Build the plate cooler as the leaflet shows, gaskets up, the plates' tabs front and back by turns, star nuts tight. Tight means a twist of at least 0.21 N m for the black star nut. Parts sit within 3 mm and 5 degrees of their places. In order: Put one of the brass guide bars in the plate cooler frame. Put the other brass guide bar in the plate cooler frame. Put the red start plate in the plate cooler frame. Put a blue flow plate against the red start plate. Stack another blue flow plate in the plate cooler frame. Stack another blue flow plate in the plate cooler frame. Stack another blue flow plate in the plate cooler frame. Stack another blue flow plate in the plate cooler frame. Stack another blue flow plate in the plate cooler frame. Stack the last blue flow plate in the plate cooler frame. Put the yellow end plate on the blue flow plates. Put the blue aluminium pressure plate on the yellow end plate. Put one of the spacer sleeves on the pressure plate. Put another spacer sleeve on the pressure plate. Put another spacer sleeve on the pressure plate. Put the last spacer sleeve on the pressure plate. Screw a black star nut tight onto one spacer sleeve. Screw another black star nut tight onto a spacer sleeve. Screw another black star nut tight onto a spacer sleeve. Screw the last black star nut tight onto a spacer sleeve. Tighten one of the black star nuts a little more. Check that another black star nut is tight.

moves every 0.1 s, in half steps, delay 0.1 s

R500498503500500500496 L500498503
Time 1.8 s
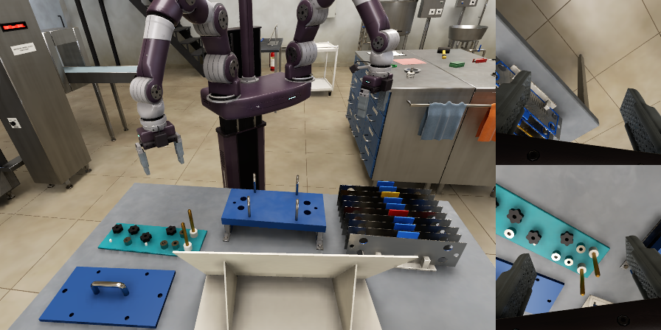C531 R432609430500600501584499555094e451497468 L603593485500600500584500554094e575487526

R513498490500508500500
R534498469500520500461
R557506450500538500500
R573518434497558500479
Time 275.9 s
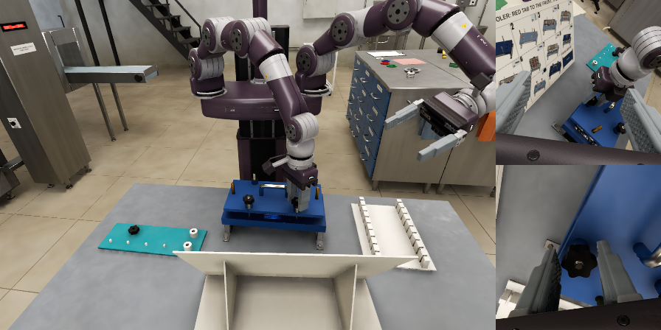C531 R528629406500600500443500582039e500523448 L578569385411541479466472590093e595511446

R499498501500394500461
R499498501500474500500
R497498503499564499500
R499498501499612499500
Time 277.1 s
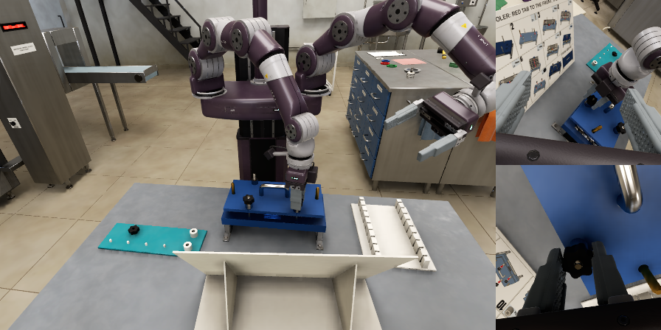C531 R528629406500600499546501589030e500523448 L578569385411541479466472590093e595511446

R497498503500622497500
R497498503500620497500
R499498501500620497500
R499498501500622497500
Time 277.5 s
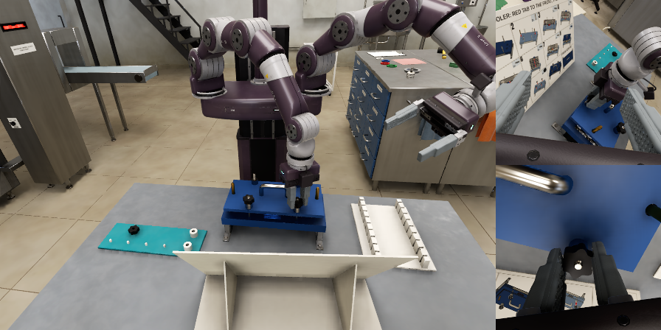C531 R528629406499600499595501532030e500523448 L578569385411541479466472590093e595511446

R499498501500622497500
R500498503499622499500
R500496503499620499500
R499496501497620497500
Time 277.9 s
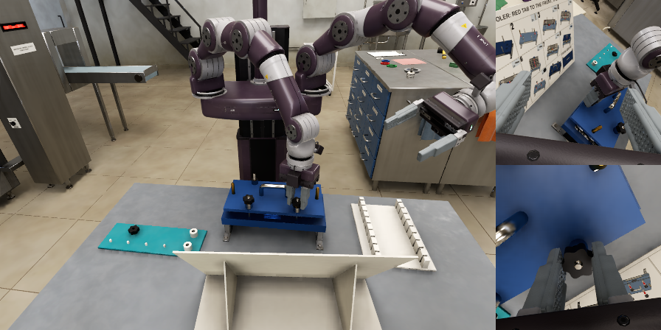C531 R528629406499600500579501439029e500523448 L578569385411541479466472590093e595511446

R499496501497622497500
R499496501499622499500
R499496501499620499500
R499496501497620497500
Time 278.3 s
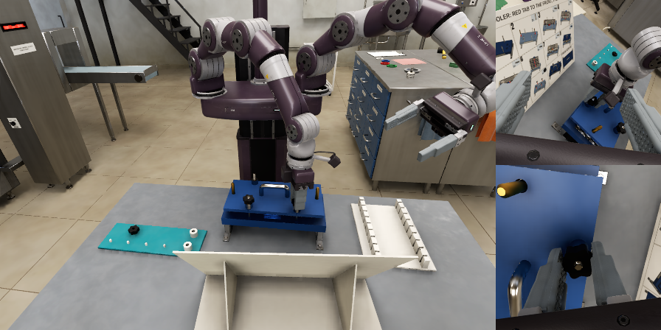C531 R528629406499600500504500400028e500523448 L578569385411541479466472590093e595511446

R499496501497614497500
R499496501499574499500
hold
R499496501499504499500
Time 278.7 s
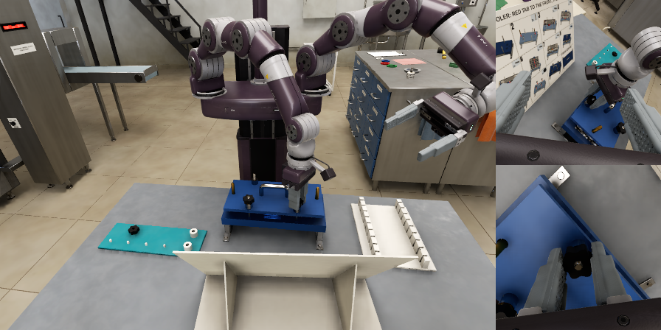C531 R528629406499600500436499423028e500523448 L578569385411541479466472590093e595511446

hold
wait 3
R499496501499452499514
R499496501500404500511
R497496503500380500500
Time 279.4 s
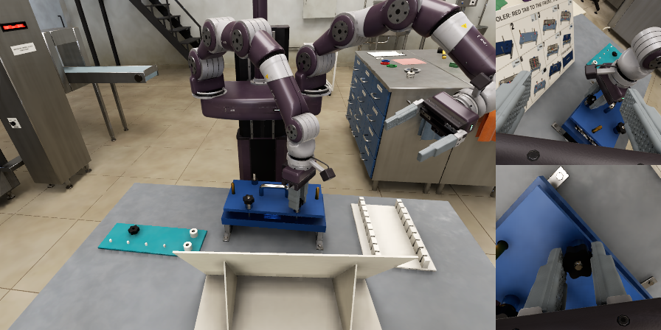C531 R528629406499600500444499417032e500523448 L578569385411541479466472590093e595511446

R499500504500378500500
R497500503500378500500
R497500503499378501500
R497498503499380501500
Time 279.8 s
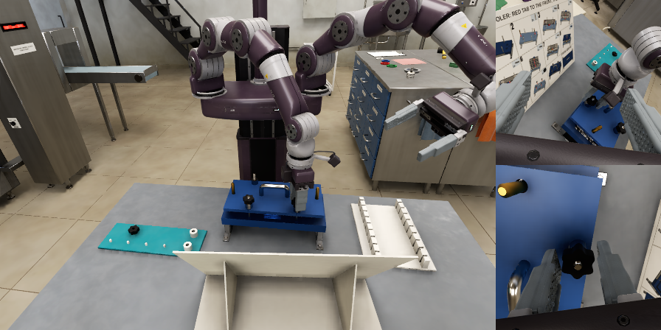C531 R528629406500600500526500404039e500523448 L578569385411541479466472590093e595511446

R499498504500380503500
R497498503500378503500
R497498503501378501500
R497498503501378501500
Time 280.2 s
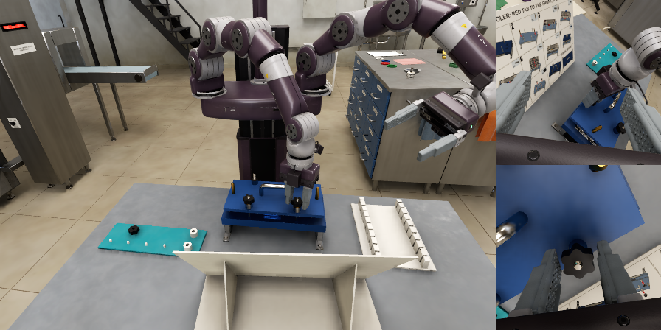C531 R528629406499600499586500448039e500523448 L578569385411541479466472590093e595511446

R499498501500380500500
R499498501499380501500
R497498503499378501500
R499498504500378503500
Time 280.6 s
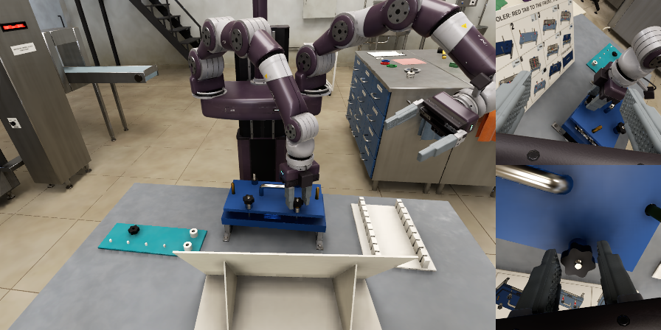C531 R528629406500600500595500532039e499523448 L578569385411541479466472590093e595511446

R499498501500378503500
R499498501499380501500
R497498503500380500500
R497498503500378503500
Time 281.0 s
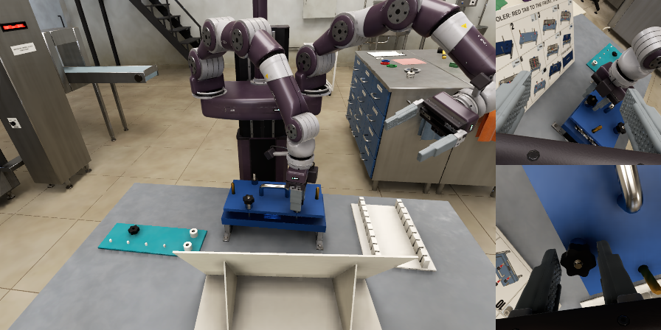C531 R528629406500600499526501597039e500523448 L578569385411541479466472590093e595511446

R499498501499378501500
R499498501499378501500
R497498503499380501500
R497498503500380503500
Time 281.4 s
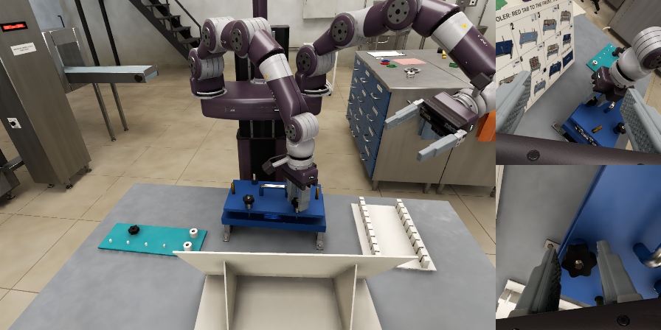C531 R528629406500600499442500582039e500523448 L578569385411541479466472590093e595511446

R499498501501394501461
R499498501500474500500
R499498501499564499500
R499498501499612499500
